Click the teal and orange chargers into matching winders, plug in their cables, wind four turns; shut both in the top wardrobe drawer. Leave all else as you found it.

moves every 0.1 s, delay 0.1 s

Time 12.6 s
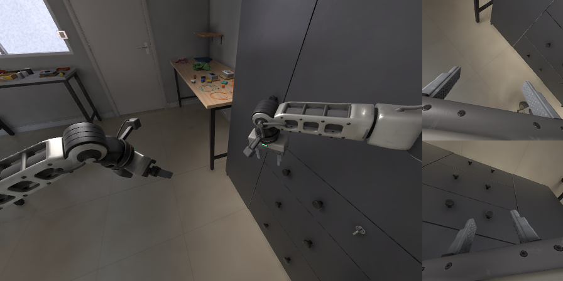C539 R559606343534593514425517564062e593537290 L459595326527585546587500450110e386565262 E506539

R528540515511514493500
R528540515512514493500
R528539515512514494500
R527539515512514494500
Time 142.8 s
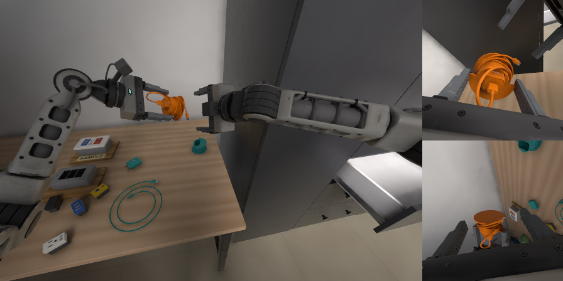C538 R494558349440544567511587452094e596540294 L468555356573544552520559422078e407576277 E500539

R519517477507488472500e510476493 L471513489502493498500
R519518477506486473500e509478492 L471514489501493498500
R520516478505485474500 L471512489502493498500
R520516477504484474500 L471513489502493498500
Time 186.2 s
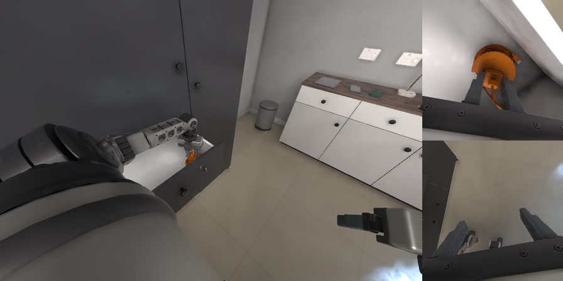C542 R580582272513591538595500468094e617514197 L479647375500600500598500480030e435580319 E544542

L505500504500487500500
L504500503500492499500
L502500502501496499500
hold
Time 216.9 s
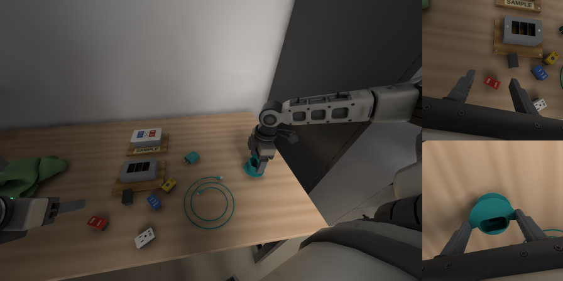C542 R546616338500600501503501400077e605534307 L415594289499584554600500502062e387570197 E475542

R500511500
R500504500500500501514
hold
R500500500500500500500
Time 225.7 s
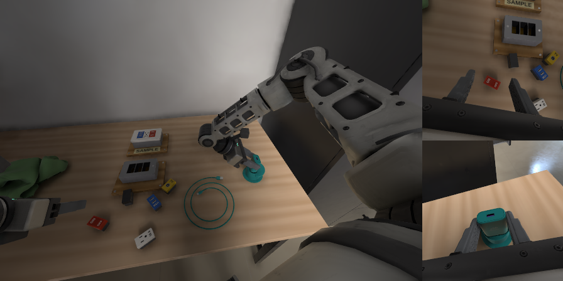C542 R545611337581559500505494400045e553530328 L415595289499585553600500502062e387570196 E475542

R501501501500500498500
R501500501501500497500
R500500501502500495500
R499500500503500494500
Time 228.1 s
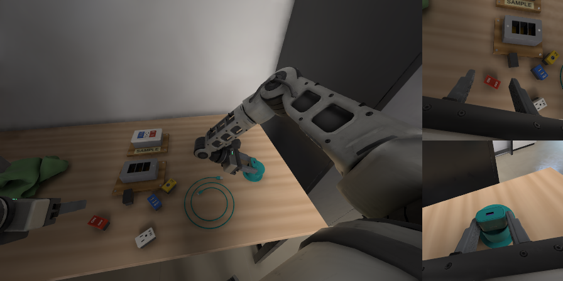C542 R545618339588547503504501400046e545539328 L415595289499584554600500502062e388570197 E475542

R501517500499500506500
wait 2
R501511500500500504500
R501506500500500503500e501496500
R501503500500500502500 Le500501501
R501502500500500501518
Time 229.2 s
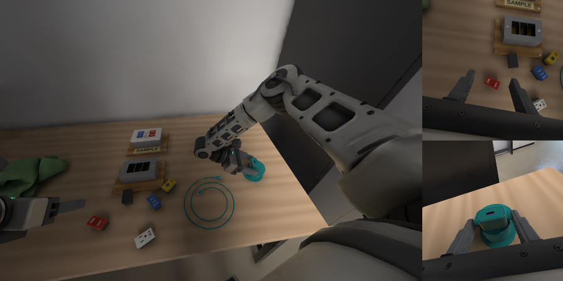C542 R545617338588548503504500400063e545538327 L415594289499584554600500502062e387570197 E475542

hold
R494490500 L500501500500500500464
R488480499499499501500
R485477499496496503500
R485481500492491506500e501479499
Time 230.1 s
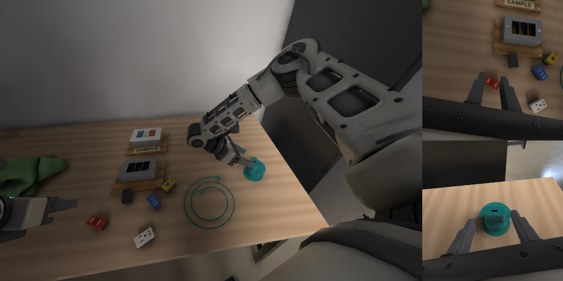C542 R538606338581558510521488403063e548526327 L415594289499584554600500502026e387570197 E475542

R489497500484477513500
R489497500486476512500e528496498
R488496500488475512500e529498497 L500500500
R489497499489475511500e526496496
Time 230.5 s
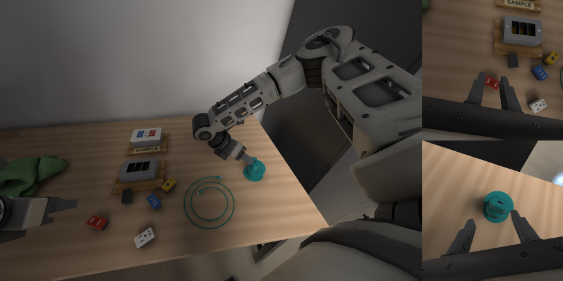C542 R532605338560577519559473424063e559522326 L415594289499584554600500502026e387570197 E475542

R488496499490474510500e527502496
R488496500492473510500e530507495
R489496500493473510500e528503493
R489495499495472509500e524499492
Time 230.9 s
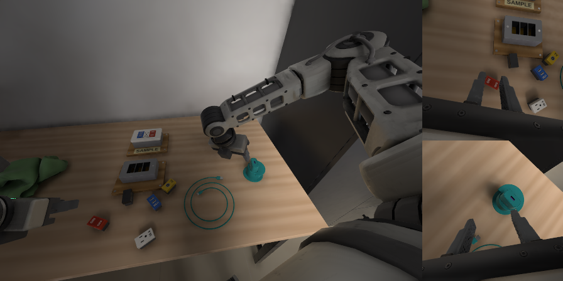C542 R527604337538589526587476458063e571524325 L415595289499584554600500502026e387570196 E475542

R488494499497471509500e523498491
R488494499498471509500
R488495499499472509500
R488494499501472508500
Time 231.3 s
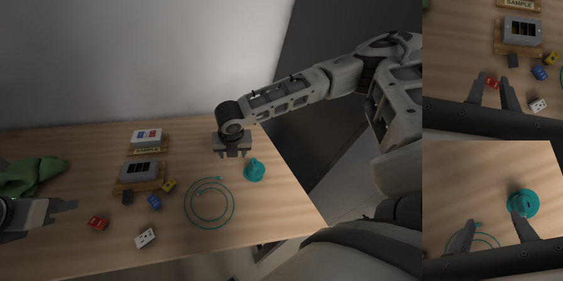C542 R522602337512594532599487500063e582523321 L415595289499584554600500502026e387570196 E475542

R488493499503471508500
R488493499504471508500
R488494499506472507500
R488493499508473507500
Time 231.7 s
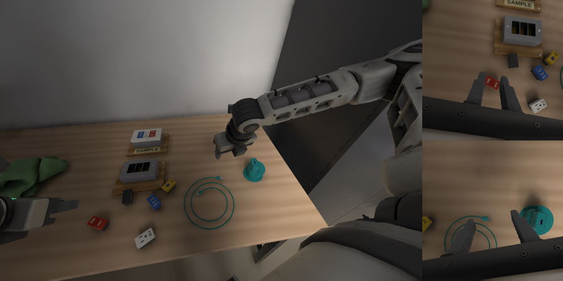C542 R516599336486593535591498541063e593525316 L415595289499584554600500502026e387570196 E475542

R489493499507475507500
R491494499506479506500e516509488
R494496499505485504500e512508491
R496498499503490502500
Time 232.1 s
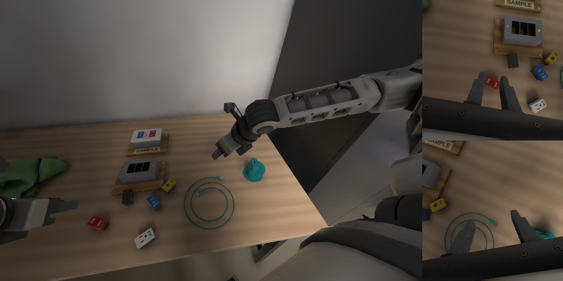C542 R512596336464586535570500571063e600528310 L415595289499584554600500502026e387570196 E475542

R498499500501495501500
hold
R500500500
hold
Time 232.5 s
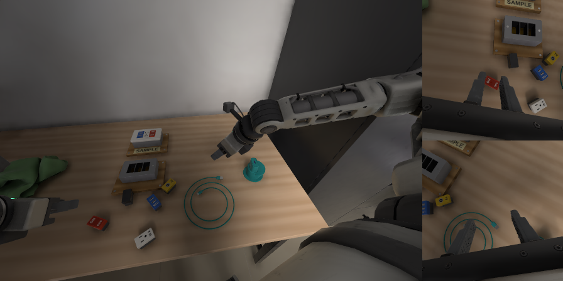C542 R511595335459585534563500578063e602529309 L415595289499584554600500502026e387570197 E475542

hold
B499500495
B498500485
L500500500 B497500474
R501500500 B496500464
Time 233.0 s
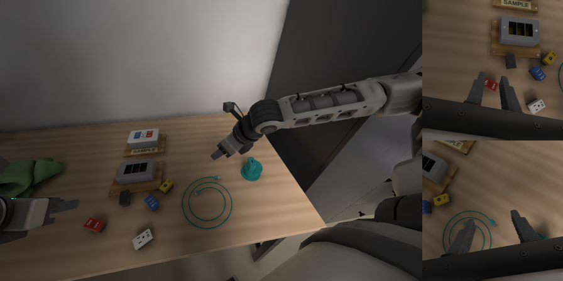C542 R511595335459585534563500578063e602529309 L415595289499584554600500502026e388570197 E475542

R501500500 L501500501 B495500455
B493500446
R501500500 B492501438
B492501432
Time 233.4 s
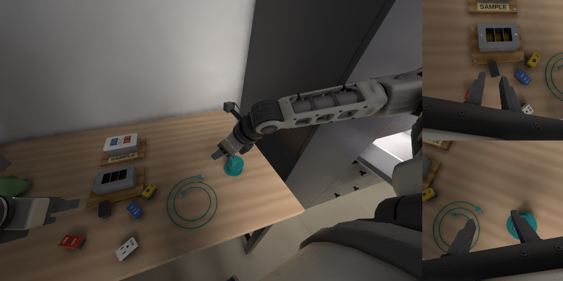C542 R511595335459585534563500578063e603529309 L415595289499584554600500502026e388570197 E475542

L500500500 B492501427
B491500424
R501500500 B491500421
B491501421
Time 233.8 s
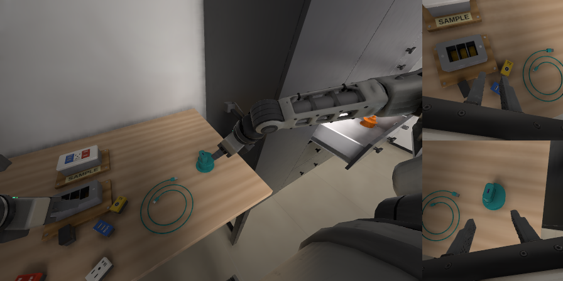C542 R511595335459585534563500578063e600529312 L415595289499585553600500502026e388570194 E475542

B491501422
B491501424
B491500427
B492500433
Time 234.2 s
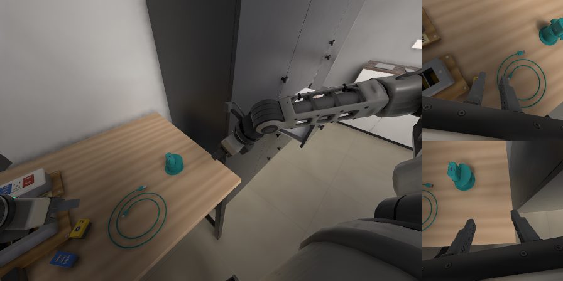C542 R511595335459585534563500578063e600529311 L415595289499585553600500502026e388570194 E475542

B493500440
R499500500 B494501447
B495501455
R499500500 B496500465
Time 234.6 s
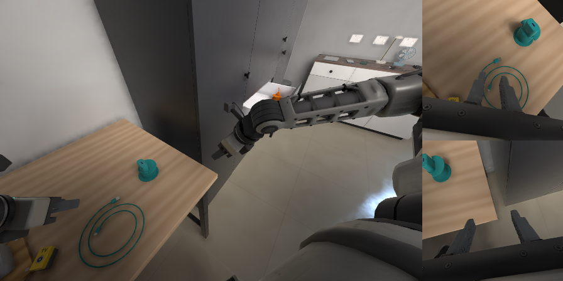C542 R511595335459585534563500578063e603529308 L415595289499585553600500502026e387570197 E475542

L499500500 B497500476
L499500499 B498500486
R499500500
hold
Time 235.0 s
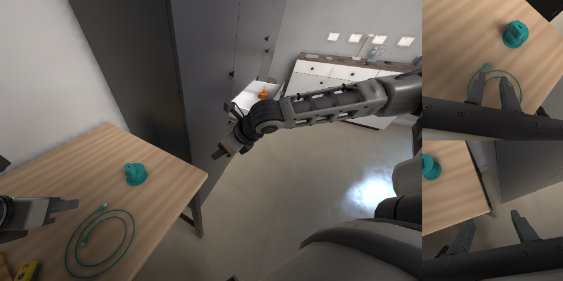C542 R511595335459585534563500578063e602529309 L415595289499585553600500502026e387570197 E475542

hold
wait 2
E505500
E526500
E558500
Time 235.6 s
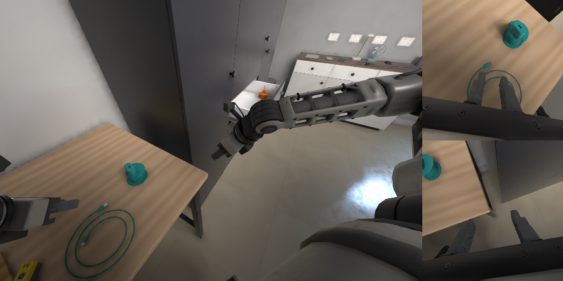C542 R511595335459585534563500577063e603529308 L415595289499584554600500501026e387570197 E475542

E588500
E602500
E594500
E566500
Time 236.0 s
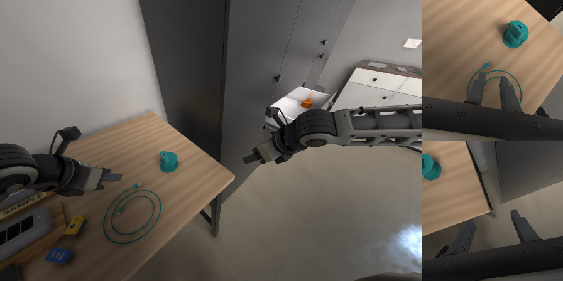C542 R544595328471585544584500555063e623529275 L438595313515584551596500471026e384570234 E492542

hold
hold
hold
hold
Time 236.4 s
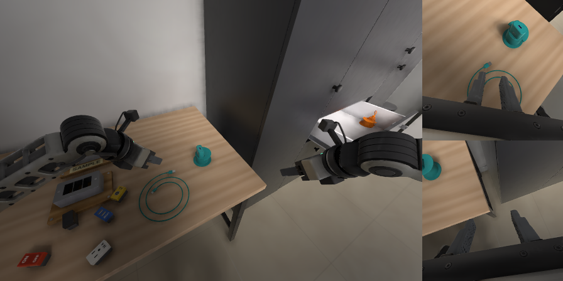C542 R565595317482585550594500534063e630529247 L459595326526584547587500450026e388570260 E505542

hold
hold
L500501501498497499500
L500503502496493497500
L501505502494488494500
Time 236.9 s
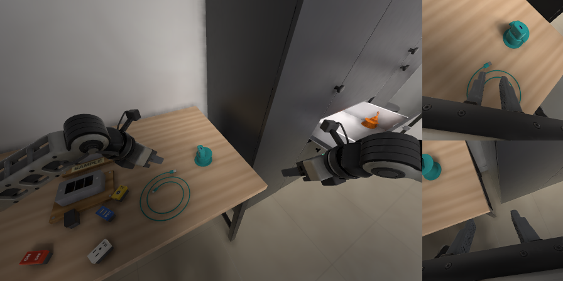C542 R566595316482585550594500534063e631529246 L460595326526585546587499451026e389570261 E506542

L501506503492484492500
L501508505490480491500
L501509505488478490500
L501509505488476489500
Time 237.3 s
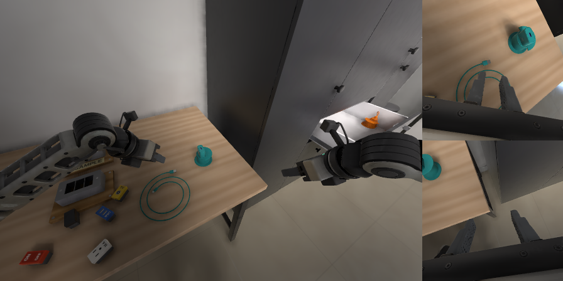C542 R566595316482585550594500534063e631529246 L460598328526587541596482478026e392574263 E506542

L501509505488475489500
L501510505488475490500
L502509506488476491500
L502509506488476492500
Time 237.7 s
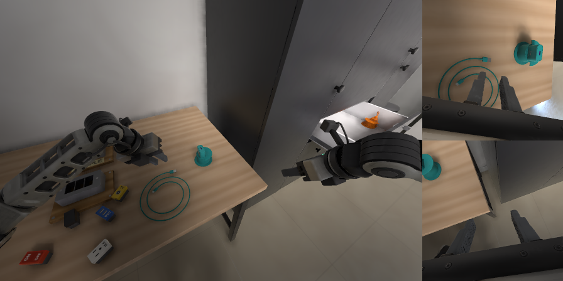C542 R566595316482585550594500534063e631529246 L460602330526590534592466518026e397579265 E506542

L501509505487475492500
L501509505487474492500
L501509505488474493500
L501509505488475494500
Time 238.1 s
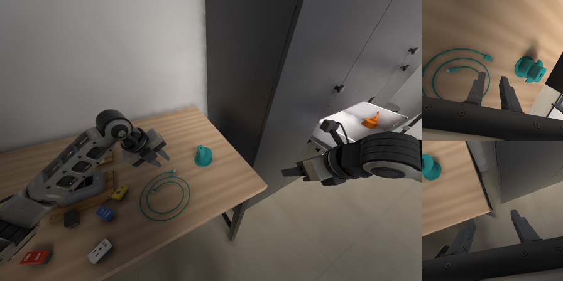C542 R566595316482585550594500534063e631529246 L461606333526593527573463557026e403584268 E506542

L501509505488474494500
L502509506488474494500
L502509506488474495500
L501509505488474496500
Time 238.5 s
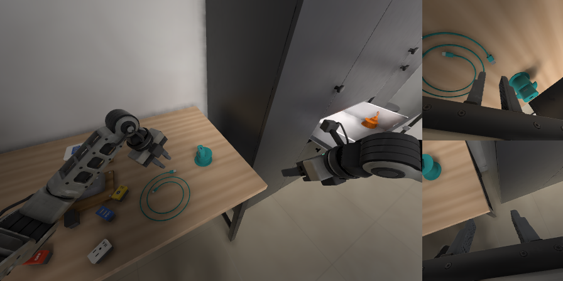C542 R566595316482585550594500534063e631529246 L462610335526595520546470583026e409588270 E506542

L501509505489474496500e507500506
L501509505489474497500e505498507
L501509505488474497500e502496508
L501508504489477497500e503497507
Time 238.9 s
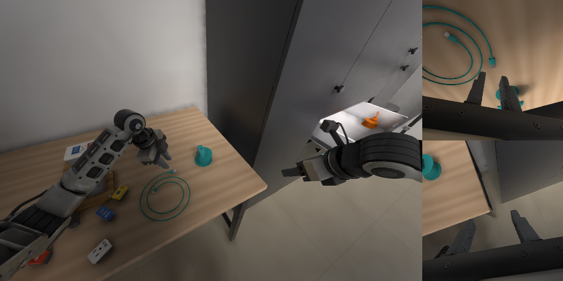C542 R566595316482585550594500534063e631529246 L462614337525596512503486599026e414588273 E506542

L500506504492481498500
L501504503494486499500
L501503502496491499500
hold
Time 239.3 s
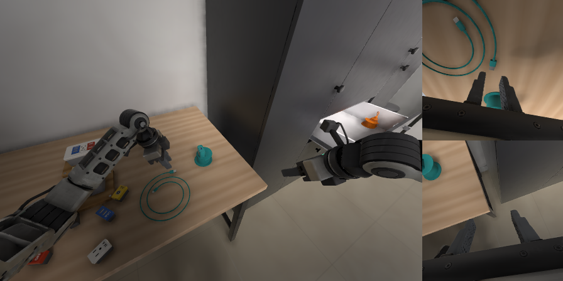C542 R566595316482585550594500534063e631529246 L463617339525597507477498597026e416588275 E506542

hold
L500500500500500500500
hold
L500502500500500500496
L500510499
L499518499
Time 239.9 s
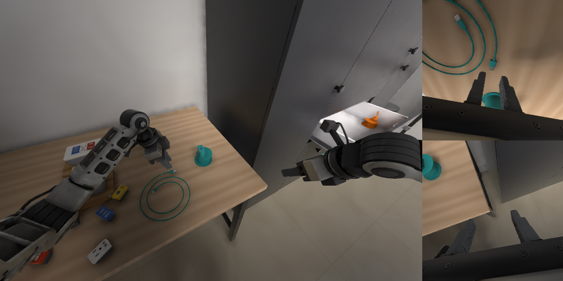C542 R566595316482585550594500534063e631529246 L463617339525596507475499597024e416588275 E506542

L499521499
L499519500
L500517499
L500513499
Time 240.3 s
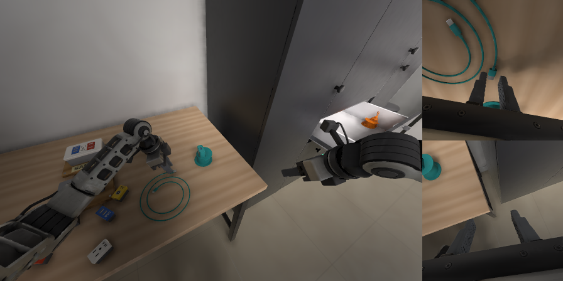C542 R566595316482585550594500534063e631529246 L462625339525596507475499597022e416590273 E506542

L500507500
hold
hold
L500500500500499500478
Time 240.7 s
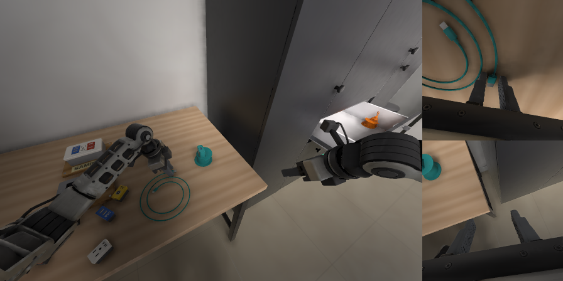C542 R566595316482585550594500534063e631529246 L462629338525596507475499597022e416591272 E506542

hold
hold
hold
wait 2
L500488500
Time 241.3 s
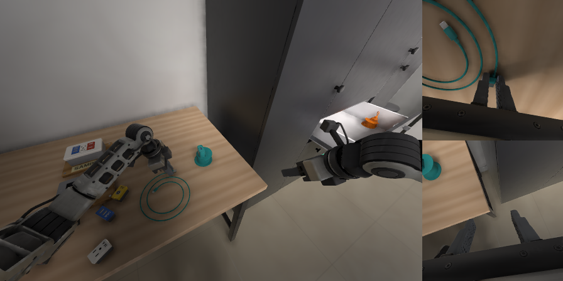C542 R566595316482585550594500534063e631529246 L462629338525596507474499597014e416591272 E506542

L500475500500501500500
L502469501502506500500
L505471503505512499500
L508480505508519497500
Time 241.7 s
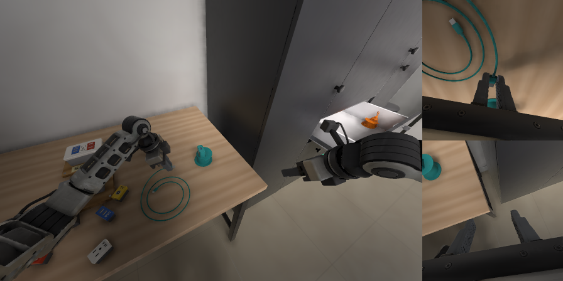C542 R566595316482585550594500534063e631529246 L463620339526596508478498598014e416589274 E506542

L510490506510526496500
L511494506512528496500
L512494506513528496500
L512494506514528497500
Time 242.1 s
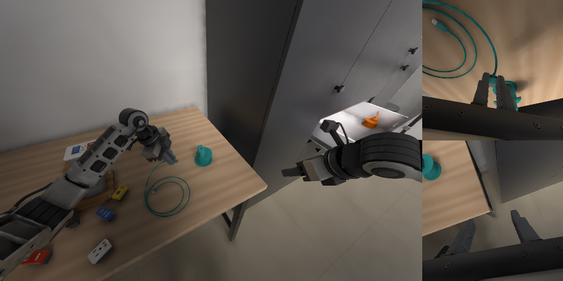C542 R566595316482585550594500534063e631529246 L467614341533594511512484598014e414586276 E506542

L511495507514528497500
L511495507515527497500
L511494507516527498500e501500501
L512494506517526498500
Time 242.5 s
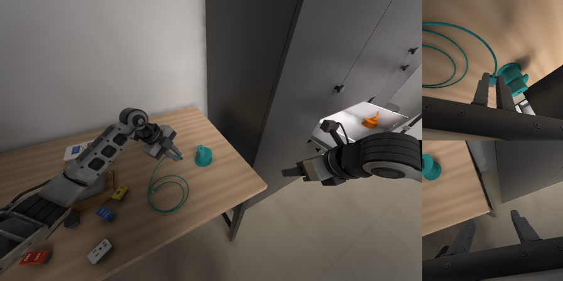C542 R566595316482585550594500534063e631529246 L472612344543589515549463579014e413585277 E506542

L512494506517526498500
L511494506518526498500
L511494506518526498500
L512494506519525499500
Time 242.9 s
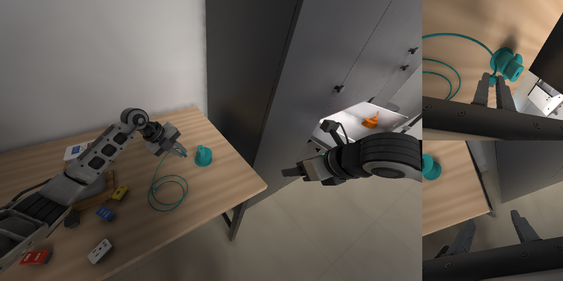C542 R566595316482585550594500534063e631529246 L476609346551584518570448548014e413584277 E506542

L512494507520524499500
L511493507521523499500
L511493506521523500500
L511494506522523500500
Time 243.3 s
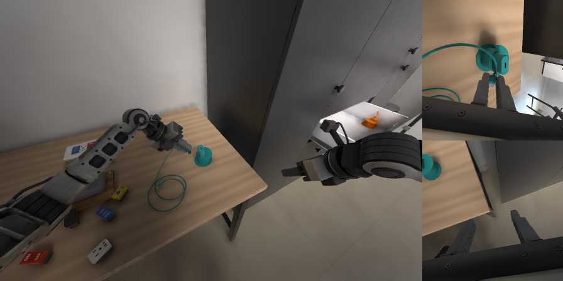C542 R566595316482585550594500534063e631529246 L482606349560577522579439497014e413584278 E506542

L512494506522523500500
L511494506522522500500
L511493506523521500500
L511494506524520501500
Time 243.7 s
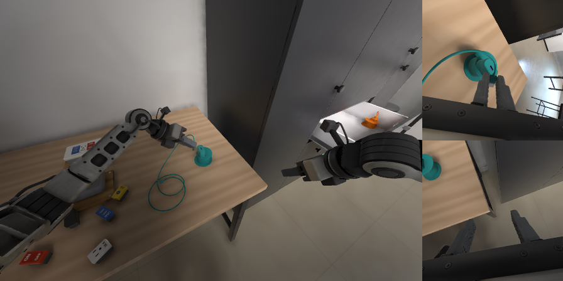C542 R566595316482585550594500534063e631529246 L486604352567571524572446457014e414583279 E506542

L511494506525519501500
L511494506524518500500
L510495505521517500500
L507500504515513501500
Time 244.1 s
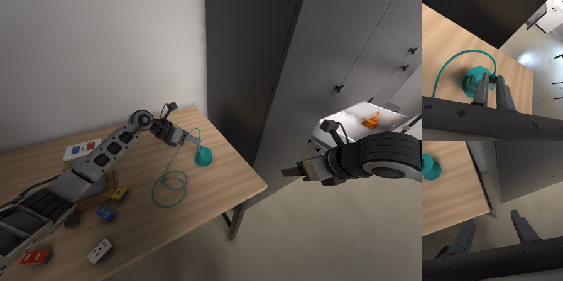C542 R566595316482585550594500534063e631529246 L491601355574561527552472419014e415584279 E506542

L504505502510508501500
L502510501505504500500
L500513500502501500500e505507496
L500510500
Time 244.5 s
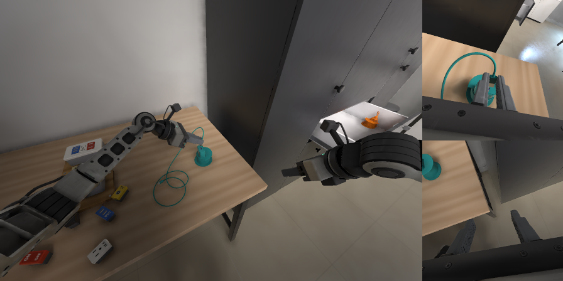C542 R566595316482585550594500534063e631529246 L494603356578557526540487409014e417585280 E506542

hold
hold
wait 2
L500501500500500499500
L500502501
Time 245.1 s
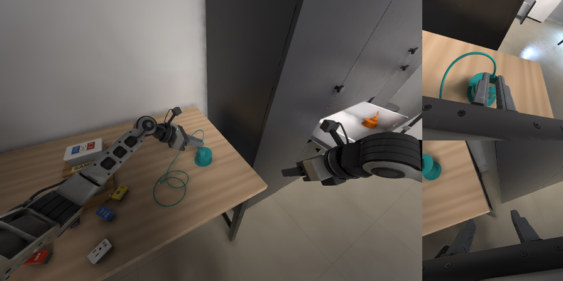C542 R566595316482585550594500534063e631529246 L494605356577557527540487409014e418586279 E506542

L500503501501500499500
L500503500
hold
L500501500
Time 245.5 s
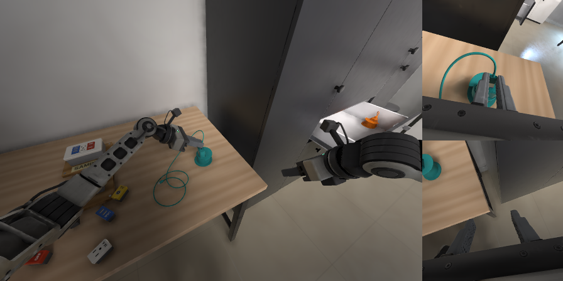C542 R566595316482585550594500534063e631529246 L494606356578556527540488409014e418587278 E506542

L501501501
L501501502
L500501502501500499500
L500501502503500497500
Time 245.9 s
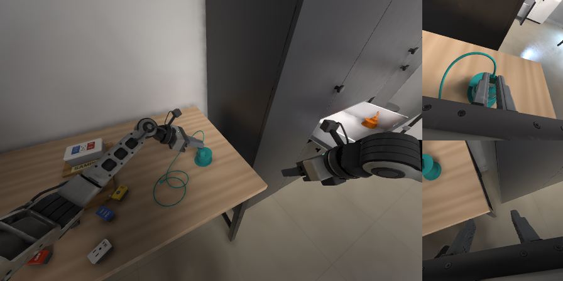C542 R566595316482585550594500534063e631529246 L494607357578556527540488409014e418587278 E506542

L499501501505500494500
L499500500507501492500
L499501499508501491500
L499501499509501491500
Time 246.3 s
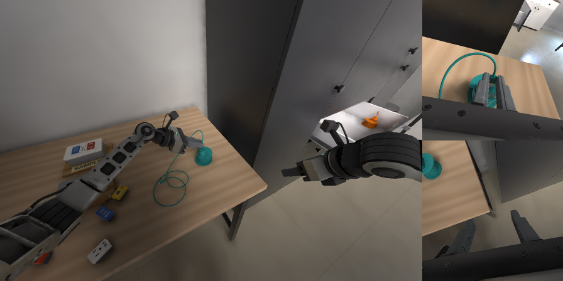C542 R566595316482585550594500534063e631529246 L494607357583547530539491408014e418590275 E506542

L499500499509501491500
L499500500508501491500
L499501500507500492500
L500502499506500493500
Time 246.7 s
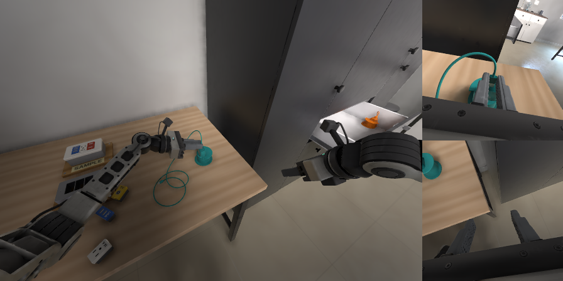C542 R566595316482585550594500534063e631529246 L493607357589531534537498407014e420594270 E506542

L500502499
L500503500
hold
L500502500
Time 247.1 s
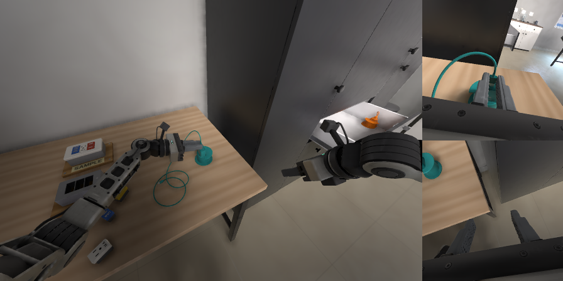C542 R566595316482585550594500534063e631529246 L493607356590524536537501407014e422596268 E506542

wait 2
L500504500
L500506499499500501500
L500507499499500502500
L501508499
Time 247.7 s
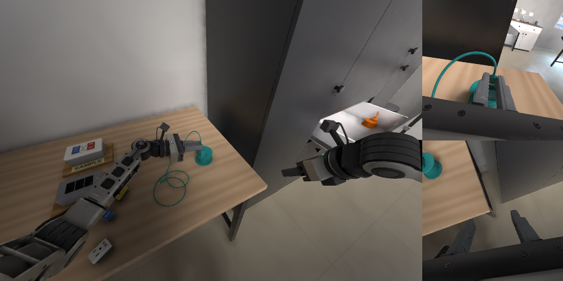C542 R566595316482585550594500534063e631529247 L493608357590523536537501407014e422596268 E506542

L500511499498500503500
L500514499
L500517499498500504500
L500518499497500505500
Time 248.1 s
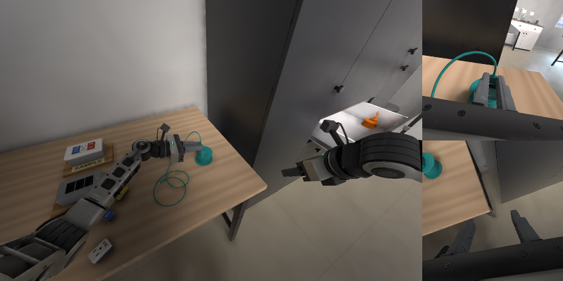C542 R566595317482585550594500534063e631529247 L493609357590524536537501407014e423597268 E506542

L500518499
L500520499497501506500
hold
L500521499
